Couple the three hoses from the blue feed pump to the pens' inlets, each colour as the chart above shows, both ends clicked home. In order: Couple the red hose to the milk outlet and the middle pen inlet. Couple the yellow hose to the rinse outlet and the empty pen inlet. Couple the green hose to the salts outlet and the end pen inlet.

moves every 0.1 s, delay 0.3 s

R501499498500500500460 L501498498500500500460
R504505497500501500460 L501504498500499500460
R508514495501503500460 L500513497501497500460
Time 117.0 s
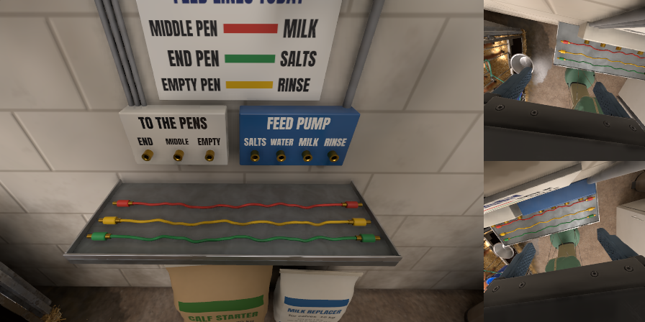C536 R544491367500600500600500494110e636460284 L405493363500600500600500494110e346463254

R513526493501506500460 L500525495501494500460
R516536490502509500460e517511494 L499535494502490501471
R520544489502512500475e525522499 L498542494503487501500
R522549487503514499500e530529502 L499547493503485500500
R524553488503516499500e528525497 L499551494503483500500
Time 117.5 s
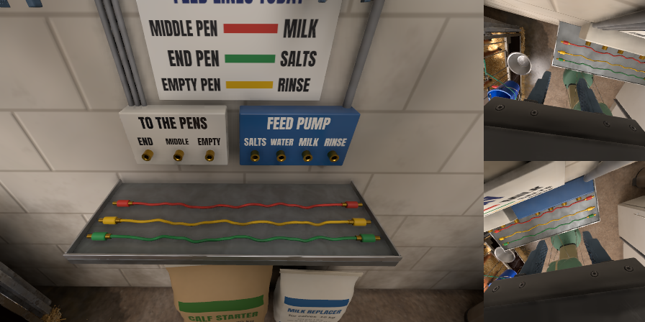C536 R547500365500600501599500487053e640462282 L405502362500600501600500501039e343465252

R524554487503518500500e525522494 L499553495503481501500
R522552487503519500500e527531500 L499550495503480501500
R523554488504520499500 L500551496504478500500
R524554489504521499500 L501551498504478500500
R523554489504522499500e522532501 L501551498504477501500
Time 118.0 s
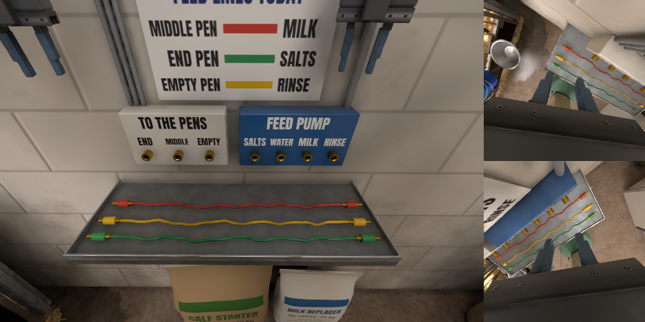C536 R559529359503600506591500458039e656474278 L403530360497600506595500533039e338470249

R523555489504522499500e522535504 L501552499505476501500
R523556490504523499500e517528501 L503553501505475501500
R522553492504523499500e512520499 L504551502504476501500e509496531
R521554493504523499500e510519501 L503552502504476501500e504505537
R520555495504523499500e508519505 L503554504505475501500e499514543
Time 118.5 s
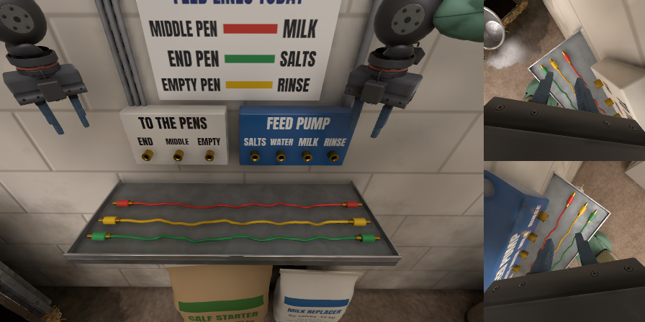C536 R571560354508599512566503425039e669492276 L403560359492599512571497570039e340468251

R519555497504523499500e506519509 L504554505505475501500e503513548
R517555501504522499500e503518514 L505554505505477500500e501519550
R516553504504520499500e499516519 L506552505504479500500e503521550
R512548507504517499500e500522521 L505549504503482500500e510516549
R509542510503512499500e503534522 L504543503503487500500e509516544
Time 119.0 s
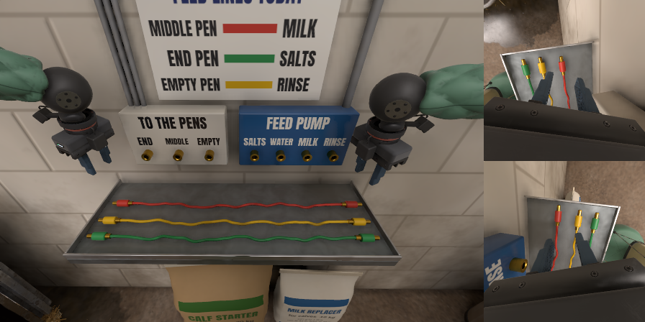C536 R582591352516598514528509404039e675503276 L405590362484598514532492594039e343470269

R506533511502506500500e504538520 L503534502502493500500e496526532
R503523510e503532515 L501524501501497500500e491528522
R500512507500501500500e501521512 L499514499
R500504502e499510508 L499505498
hold
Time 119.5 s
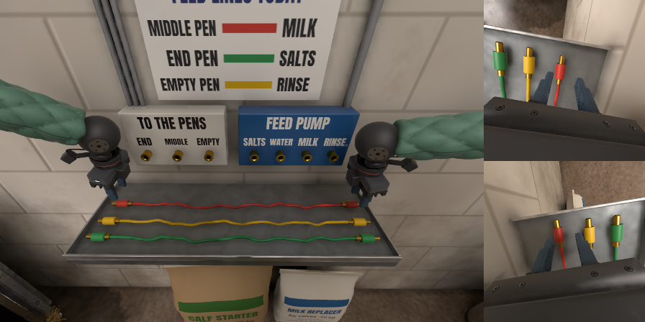C536 R587614357520597514506513401039e677517284 L407614364480597514509488599039e343481289

R500498499
hold
hold
hold
R500498498 L500498499
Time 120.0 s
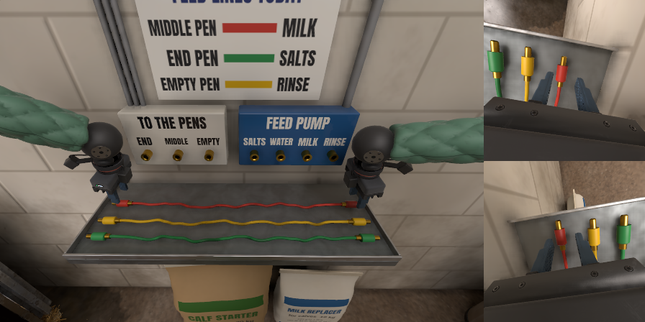C536 R588616358520597514505513401039e678523287 L407616364480597514508487599039e342485292

R500497498 L500497498
hold
hold
hold
R499508504e498511510 L499508500
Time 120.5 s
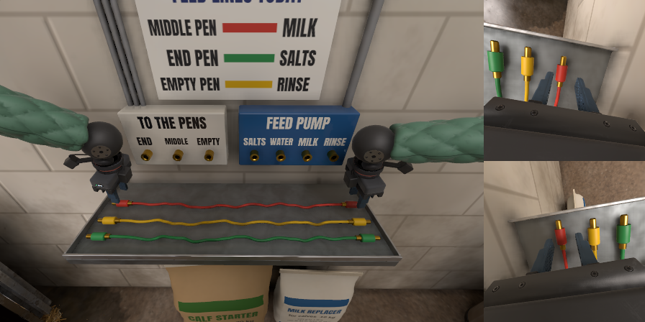C536 R588616358520597514505513401039e678523286 L408616364480597514508487599039e342485292

R498516509e500523514 L499516500
R498519508e501527513 L499519500
R500517505e500524510 L500517500
R500512501501499500500e499516507 L500512498
R500507499 L500506498
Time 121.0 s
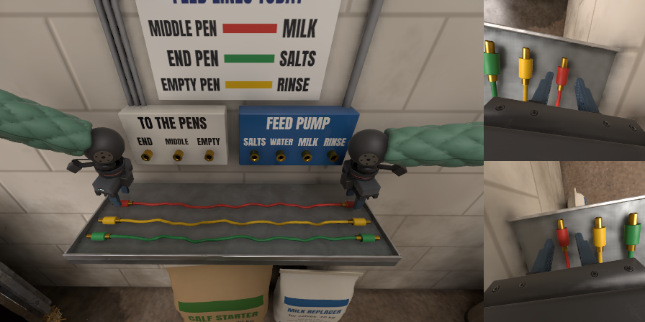C536 R587621361520597513505513401039e678528289 L407621364480597514508487599039e342486295

L500502498
R500500499
hold
hold
R500499499500500500461 L500498499500500500461
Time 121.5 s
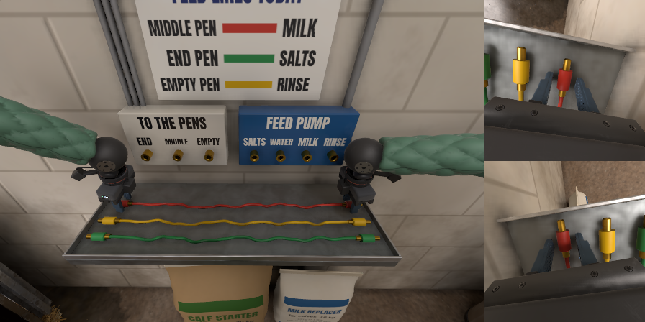C536 R587626362520597514506513401039e679535290 L407626364480597514508487599039e343489298

hold
hold
hold
L500499499
hold
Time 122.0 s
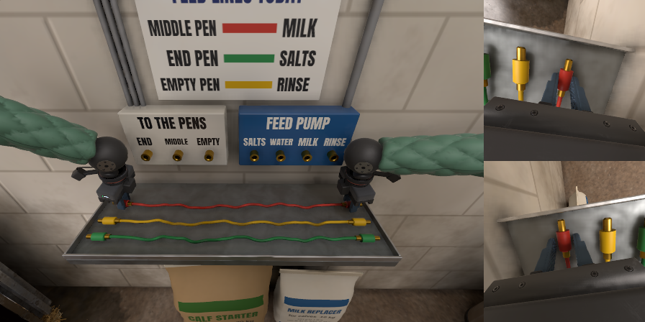C536 R587626362520597514506513401022e678535291 L407626364480597514508487599021e343489298

R500497499 L500497499
R500489497 L500489499
R500478494 L500479498
R499465490 L500467495
R497456488500499500500e500483492 L501458492500501500500
R494451487499491499500 L503453488500509501500
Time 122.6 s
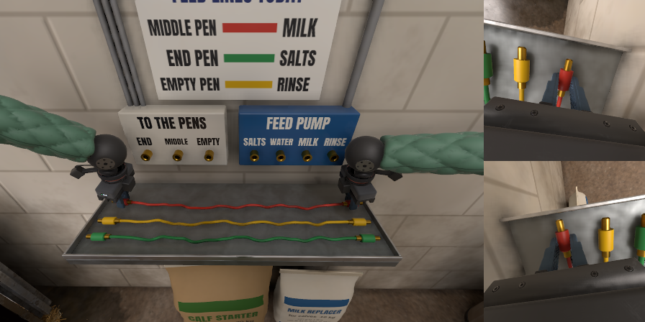C536 R587623361520597514506513401020e679534290 L407623364480597514508487599020e342488297

R490449488498482499500 L505452485499518501500
R488457490498476498500 L509460484498524502500
R486468492498474498500e498488499 L512470485498526502500
R485477496498474498500e496488503 L514479488498526502500
R484482498498474498500e496490505 L517484490498526502500
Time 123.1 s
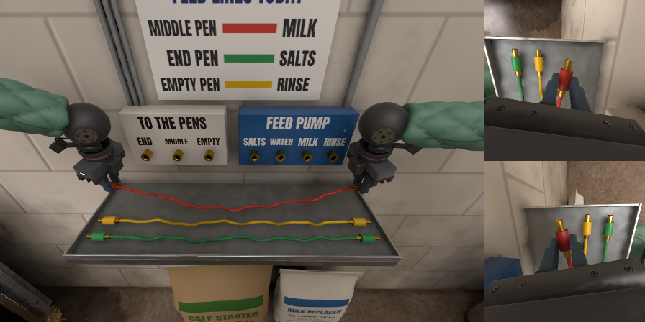C536 R584599356518597517525512404020e681527283 L409600359482597517527488596020e338481280

R482486498498474498500e495493508 L520487491498527502500
R482489498498474499500e494495509 L521489493498526501500
R480491498498474499500e493494511 L524491494498526501500
R479493499498474498500e491493514 L526492496498526502500
R478495500499474498500e490495516 L529493500498526502500
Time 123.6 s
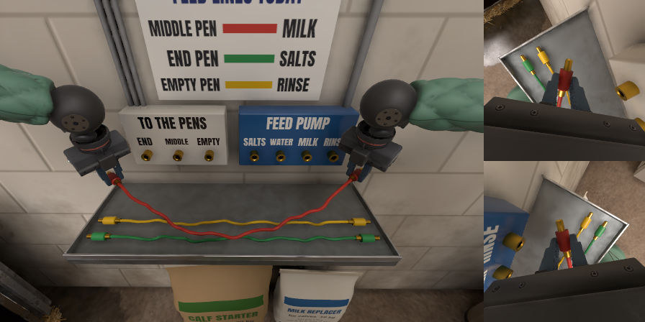C536 R575589354513597521568507427020e679521283 L418591353488597521570493571020e336480272

R476496501498474499500e489496518 L533495502498526501500
R473497502498474499500e486495521 L537495504499526501500
R470498503498474499500e483495524 L541496506499526501500
R472499502499478499500e483494523 L540496507498522501500
R475499502499484499500e483496523 L537497508499516501500e521501537
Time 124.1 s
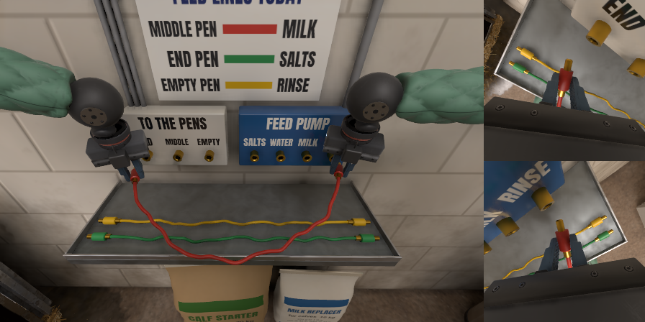C536 R562587355505597522595502469020e674518290 L434588353495597522596498529020e341477279

R480499502500491499500e485498520 L529497506500509500500e511511533
R485500501500497500500e488499515 L520498504e509508525
R491498499 L511497502
hold
hold
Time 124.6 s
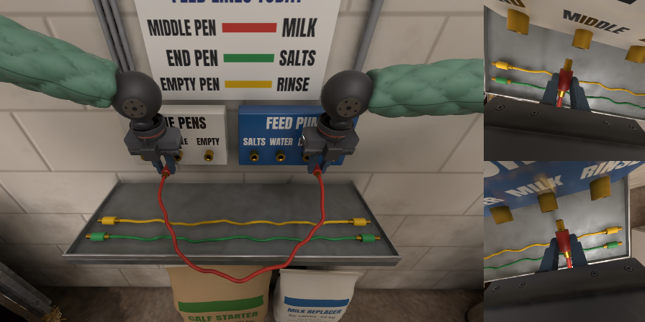C536 R549587356501598521600500499020e666514301 L453587357500598521600501499020e351475295

hold
hold
hold
R500499503 L499499503
R500499507 L499498507500501500500
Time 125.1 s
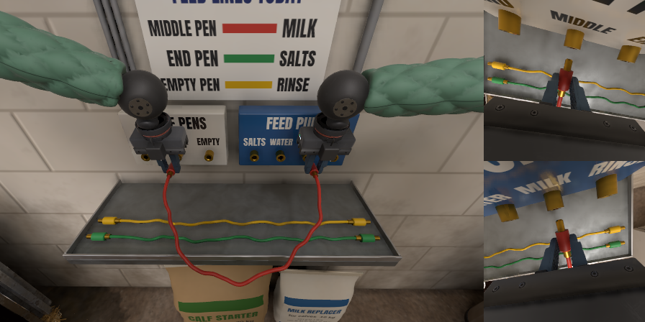C536 R548586356500598521600500499020e665513302 L455586357500598521600500499020e353476298

R500499508 L500498508e500508510
R500498507 L500498507e497513512
R500498507 L500499506e496515512
R499498506 L500499506e497513511
R500499505 L500499506e500508510
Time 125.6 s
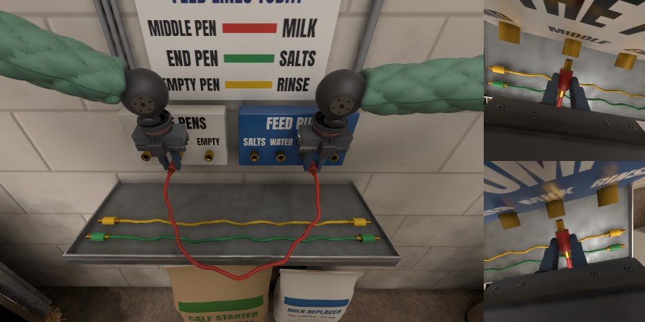C536 R548587359500598521600500499020e664514303 L455586361500598521600500498020e353477299

R501499507501500500500 L500499507e503504510
R501499510 L500499509501500500500
R501499513502500500500 L500499511502500500500
R500499512 L500499511502500500500
R500499513503500500500 L500499512
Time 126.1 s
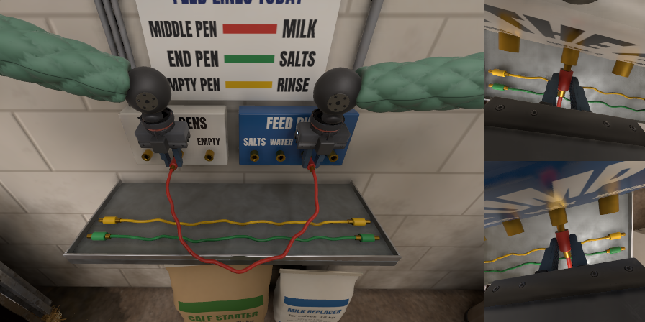C536 R548587363500598521600500499020e663514305 L455586364500598520600500498020e351482303

R501499514 L500499513503500500500
R501499514 L500499513
hold
hold
hold
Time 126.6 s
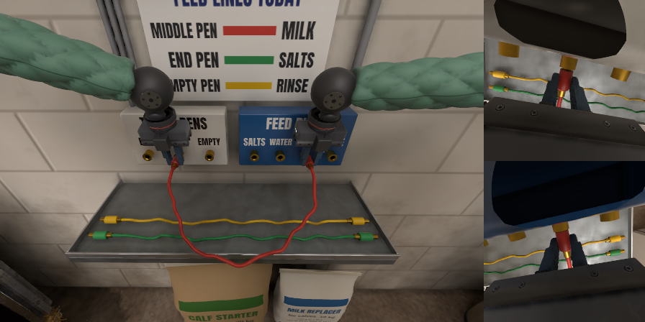C536 R548587367500598520600500500020e662515309 L455587368500598520600500498020e352482306

hold
R500499506502501500500 L500499505502500500500
R500499502501501500500 L500499501501500500500
R501499499501500500500 L500499499
R501499498 L500499497
R501499498
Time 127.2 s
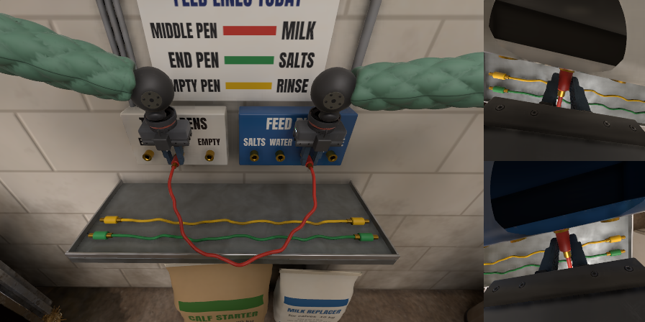C536 R548587367500598520600500499020e662515308 L455587368500598520600500498020e352482306

R500499498
hold
hold
hold
R501499498500500500516 L500499497500500500516
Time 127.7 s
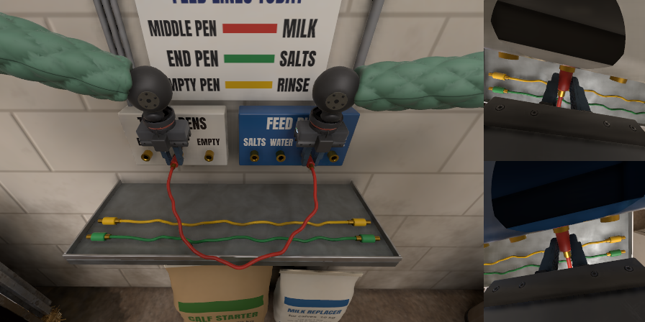C536 R548587364500598521600500499020e663515305 L455586366500598521600500498020e352481303

hold
L500499498
hold
hold
hold
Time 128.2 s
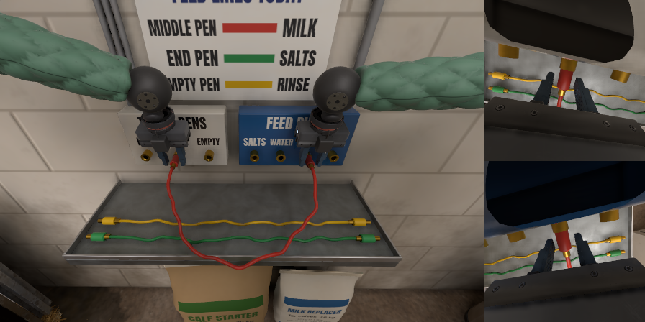C536 R548587364500598521600500499036e663515305 L455586365500598521600500498036e351481302

R499499500
hold
R501494498e499497500 L499493498
R502485494 L498485495
R506478490500503500500 L492479491500497500500
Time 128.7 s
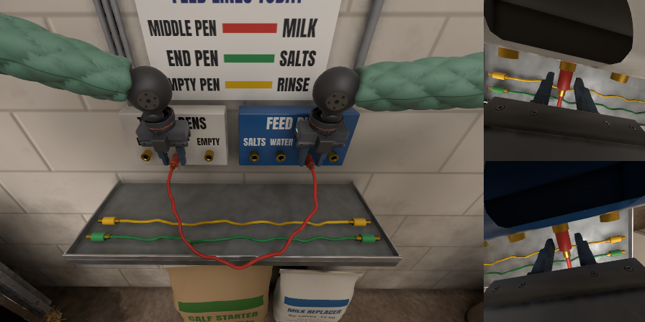C536 R548587364500598521600500499036e663515305 L455587365500598521600500498036e352481302

R512478488500508500500 L484478488500492500500
R518484488500515500500 L477484488500485500500e486503483
R521492488500522500500 L474493489500479500500
R522501490500525500500e507500489 L472502490500475500500
R522506491500526500500e506501491 L472507491500474500500
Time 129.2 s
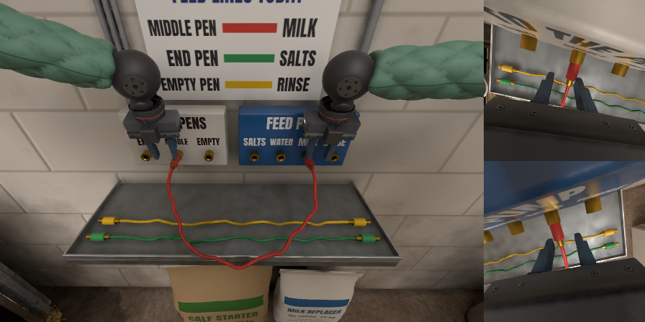C536 R552579360502598521600500491036e665512300 L450578362499598521600500507036e348480295

R522509490500526500500e506503492 L473510491500474500500
R521511490500526500500 L473511490500474501500
R522514490500526500500 L472514489499474501500
R521515490500526500500 L472516490500474500500
R520517490499525499500 L473518491500474500500
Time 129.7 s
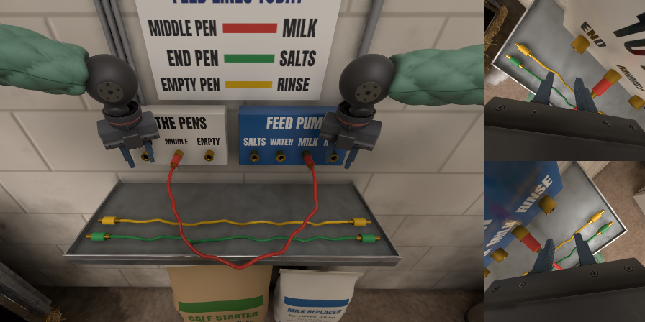C536 R563581355511598518584501446036e670511293 L435581357490598518586499551036e341482286

R520520490499525499500e505508497 L473519490500474500500
R520522490500526500500e506509495 L473521490500474501500e493510501
R520524490500526500500e507512495 L474524490500474501500
R519528490500526500500 L475528490500474500500
R518531490500525500500 L476531490500474500500
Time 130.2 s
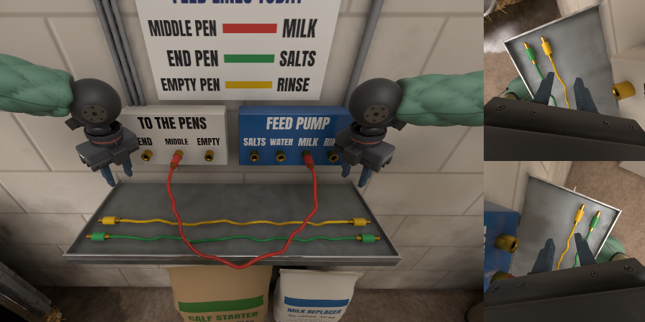C536 R575591351518598510549500413036e675516288 L420592353483598511551500586036e336485281

R515533491500522500500 L479532491500477500500
R512532494500517500500e502514503 L484531493500483501500
R508530495500511500500e499510506 L489528495500490501500
R504522497 L495522497500496500500
R501514498 L498514498
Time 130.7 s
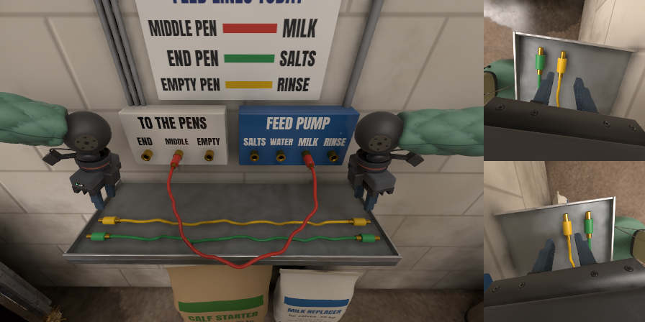C536 R584608346520598501505500400036e680525285 L407608348480598501507500600036e331493280

R500505499
L500499499
hold
hold
hold
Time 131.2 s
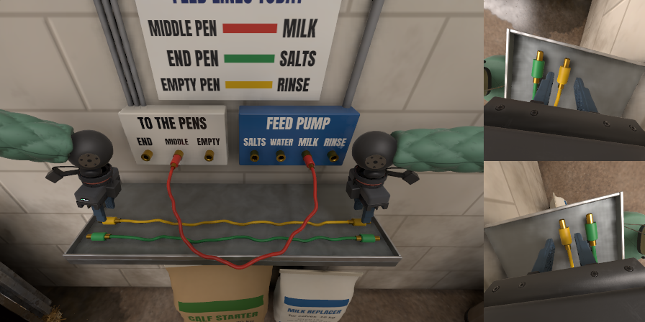C536 R586617345520598500499500400036e680529285 L405617347479598500501500600036e330496284

R500507499 L500507500
R499515499500501499500e497513511 L500515500
R499519499e500520510 L500518499
R500517500e501518507 L501516499
R501512499e500510505 L500512499
R500507498e499504505 L500507498
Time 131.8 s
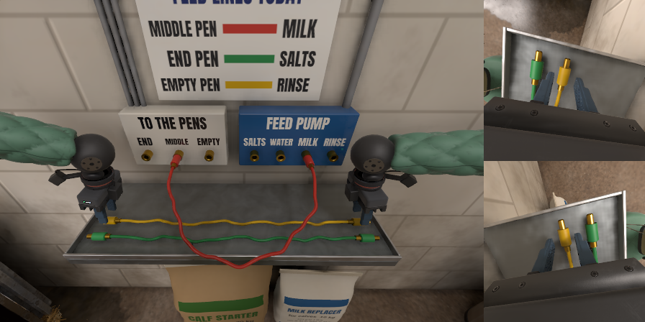C536 R585621345521598500499500400036e680531287 L405621348479598500501500600036e331497287

hold
L500499499
R500499500
hold
hold
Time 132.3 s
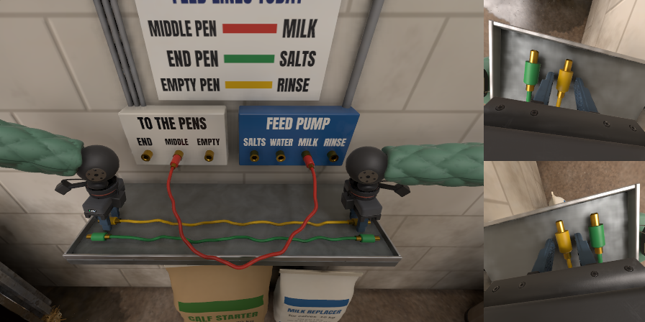C536 R585627345521598500498500400036e680537288 L405627347479598500501500600036e331500290

hold
R501498498
L501498498
hold
hold
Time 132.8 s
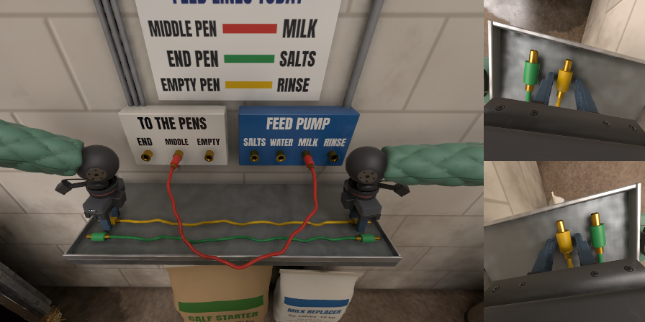C536 R585627345521598499498500400036e680537288 L405627348479598500501500600036e331500290

hold
R500499499500500500464 L500499499500501500464
hold
hold
hold
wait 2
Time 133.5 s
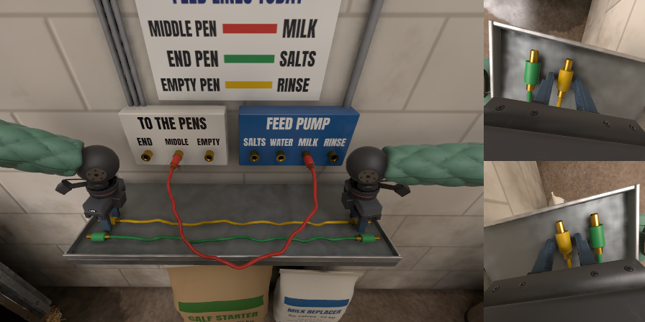C536 R586627345521598499498500400036e680537288 L406627347479598500502500600026e331499290

R500493499 L500493499
R500483499 L500483499
R500471499 L502469499
R499461499e499485496 L506457499
R498456500500495500500e498482496 L512449499500504500500
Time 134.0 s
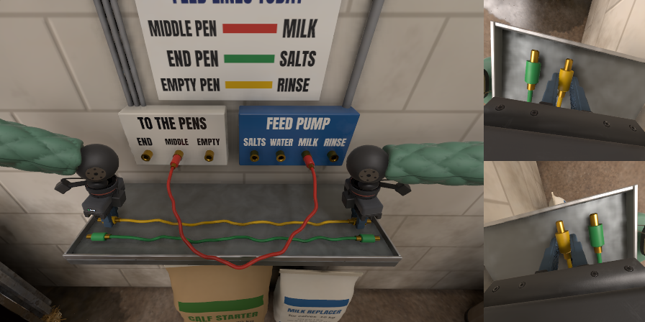C536 R585625345521598499498500400020e680536288 L406625347479598500502500600020e331499289

R497453502500487500500e498483496 L518444500500513500500
R495456504500480500500e498484497 L525444501500521501500
R493464505500475500500e497487500 L531451502500525501500
R492471505500472500500e497491501 L535458503500527500500
R492478505500472500500e498494501 L536467503499528499500
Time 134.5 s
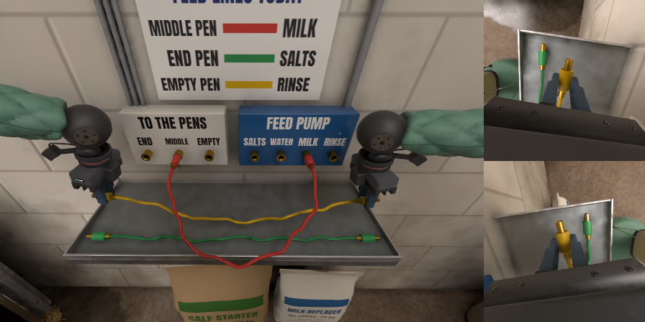C536 R584603346521598503512500401020e681529284 L412600348480598503515500599020e332490279

R491483505500471500500e499496501 L537473503500529499500
R490486505500471500500e499498502 L538478503500528499500
R490489505500471500500e498499503 L539483503500528500500
R490492505500472500500e499500503 L539488504500528500500
R489493505500472501500e498502504 L541492505500529499500
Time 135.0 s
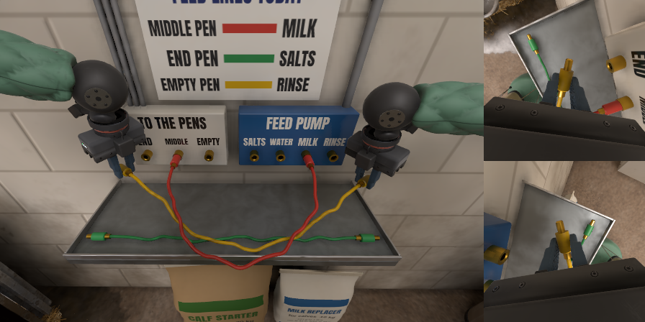C536 R579590349517598513561500421020e680524282 L431581350483598513563500578020e340479281

R488495505500472501500e497502505 L541497505500528499500
R487497506500472500500e498501506 L544503505500528499500
R486498506500472500500e497502508 L546509506500528499500
R486498505500475500500e496502509 L545514508500525499500e527510546
R488499505500481500500e496502510 L539518508500519499500e518526550
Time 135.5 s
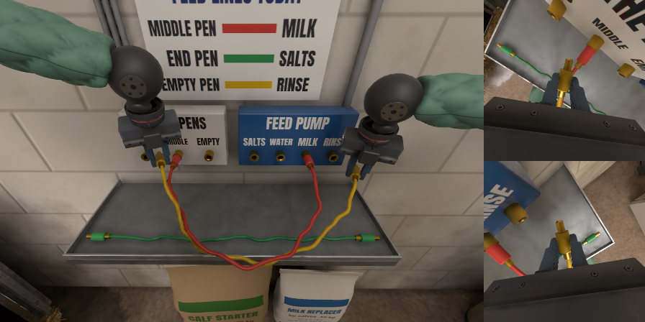C536 R573587353508598519593500463020e680523282 L454577353492598520594501534020e351474292

R489499504500488500500e495501510 L530518506500512499500e511534547
R491499502500494500500e495499509 L520516505500505499500e510527536
R494498500 L511510502e510514522
L504503499e507506511
hold
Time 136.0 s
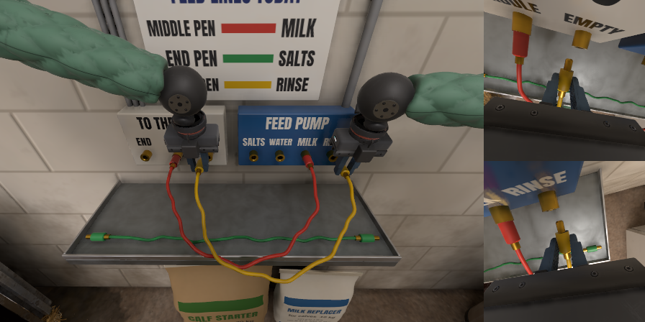C536 R567588356500598521600500498020e678524285 L475585356500598521600500498020e362481314

L499499499
hold
hold
hold
R498498500 L497499500
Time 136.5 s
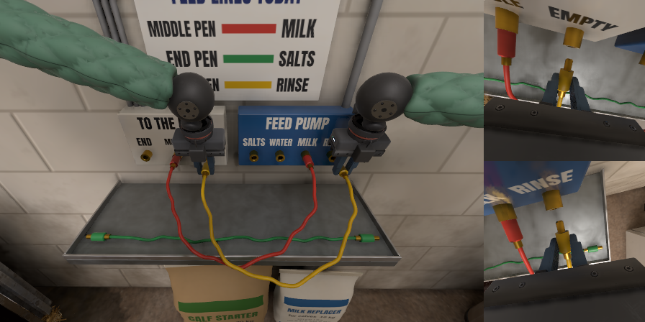C536 R566587356500598521600500499020e677523287 L478587357500598521600500498020e364484319

hold
R498499499
hold
L499499499
R499498499
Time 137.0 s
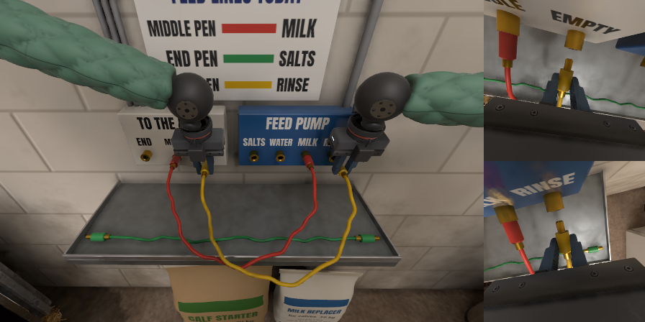C536 R566588356500598521600500499020e677523287 L477588357500598521600500499020e364484319

hold
hold
hold
R499498503 L499498502499501500500
R499498507 L499498505
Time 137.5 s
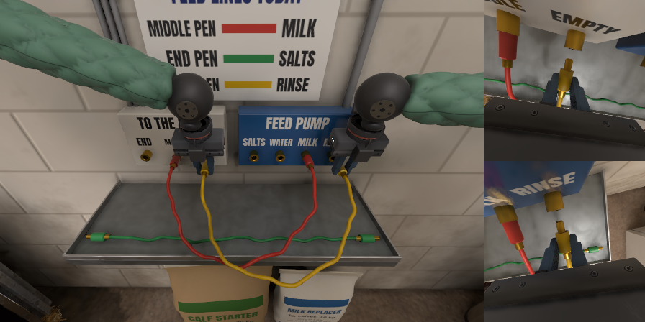C536 R566588356500598521600500499020e677523287 L477588357500598521600500499020e364484319

R498498508 L499499507
R498498507 L499499507
R499498506 L499498506
R499498505 L499498506
R499498506 L500498506
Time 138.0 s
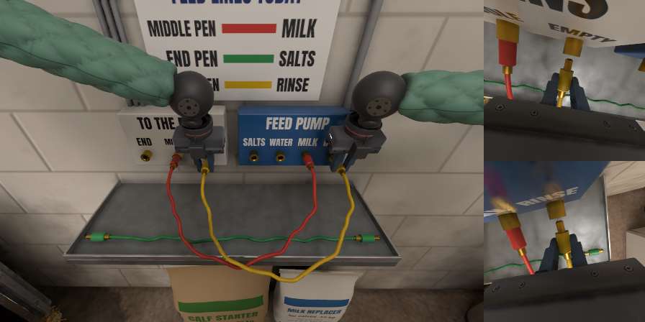C536 R566588359500598521600500499020e676523288 L477588360500598520600500498020e364484319

R499499507 L499499507501500500500
R499499510501500500500 L499500509
R499499512502500500500 L499500512502500500500
R499499511502500500500 L499500511e502506506
R499499512 L499499512
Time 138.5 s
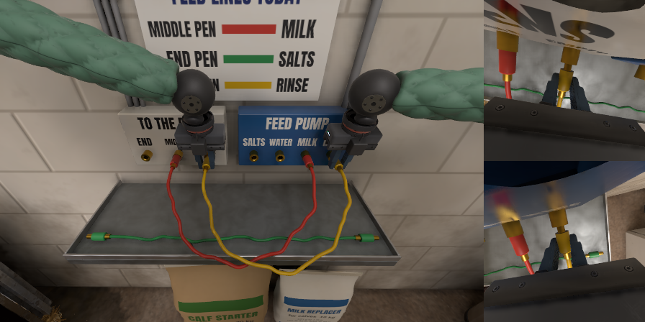C536 R566587363500598520600500499020e675523291 L477587364500598520600500498020e365485321

R499499513503500500500 L499500513502500499500
R499499513e498497503 L499500512
R499499510
hold
hold
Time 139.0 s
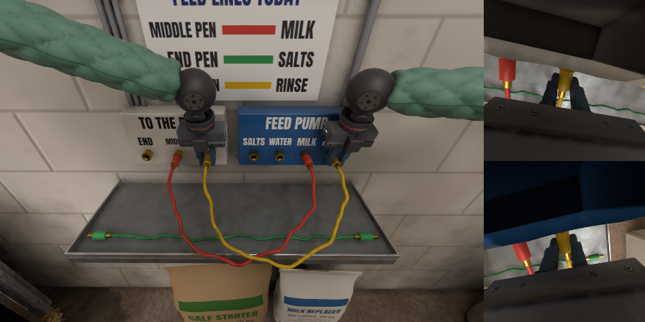C536 R566587367500598521600500499020e674524294 L477587368500598520600500498020e365486324

R499499505502500500500 L499500505502501500500
R499499501501500500500 L499500501501501500500
R499499499 L499500498500501500500
R499499497 L499500497
hold
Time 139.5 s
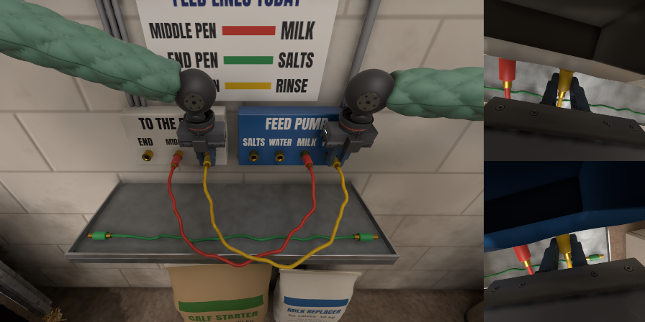C536 R566588367500598521600500499020e674523294 L477588367500598520600500498020e365486324

hold
hold
R499499497500500500500
hold
hold
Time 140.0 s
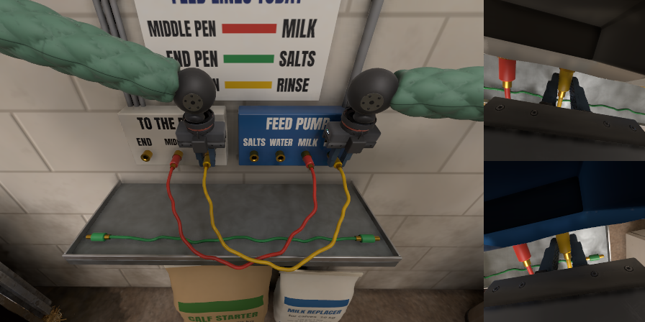C536 R566587364500598521600500499020e675523291 L477587365500598520600500498020e365485321

R499498498 L499498498500500500500
hold
hold
hold
R499498499 L499498499
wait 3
R499498498500500500516 L499499498500500500516
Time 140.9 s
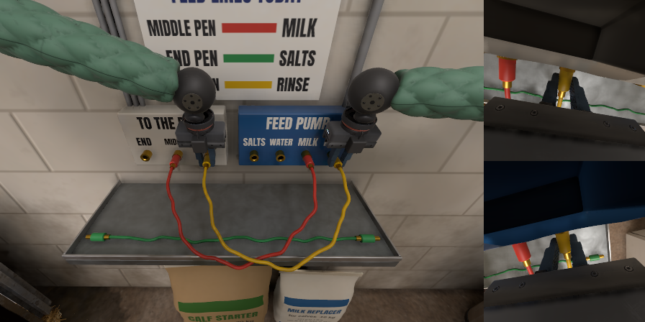C536 R566587364500598521600500499020e675523290 L477587365500598520600500498020e365485320

R499499498
R499499497 L499500497
hold
hold
hold
R499499500 L499499500
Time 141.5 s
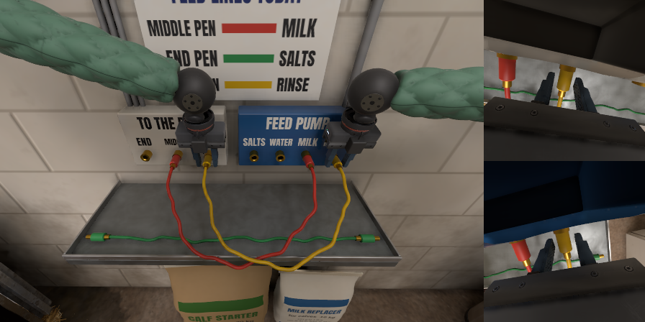C536 R566588364500598521600500499036e675523290 L477588365500598520600500498036e365485320

hold
R499496499 L499496499
R499489496 L497488495
R501481491500501500500 L493479491
R505475486500504500500 L483473487500496500500
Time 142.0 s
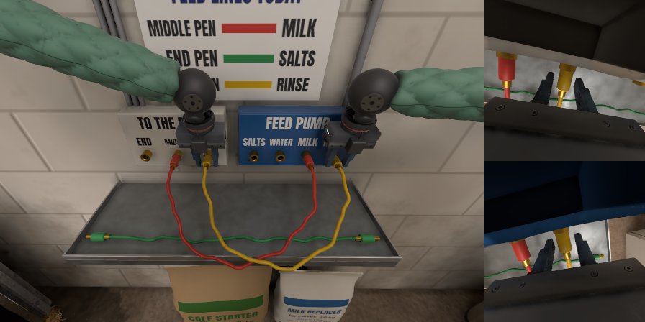C536 R566588364500598521600500499036e675523291 L477588365500598520600500498036e365485321

R508474482500509500500 L473473484500491500500e476500476
R510480481501517500500 L463481481500483500500e472504473
R512490481501524500500e504496489 L457491482500476500500e473504473
R513498482500527501500e504498490 L456499483500473500500e476505475
R512502482500527501500e504501493 L458505484500473500500e477508477
